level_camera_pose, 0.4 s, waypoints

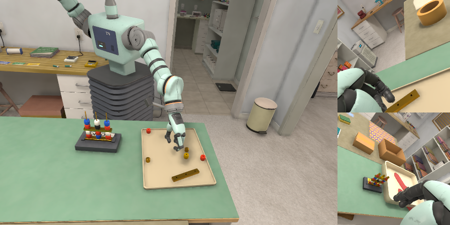R -502 62 917, 0 100 0, -56 0 -83, 81, tips 13 -10 103, 18 89 104, 3 90 105. L 50 449 502, -12 99 -10, -53 2 85, 15, tips 13 -19 90, 15 -57 92, 5 -36 62. Base. Camera 536, 5 53 85, 100 -9 0
R374515479500600500444500417081t500500500i500500500m500500500 L513612376488599490447502585015t500500500i500500500m500500500 B500500500

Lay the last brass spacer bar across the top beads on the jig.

L527621366499600499455501589011t501496499i500504499m500500498
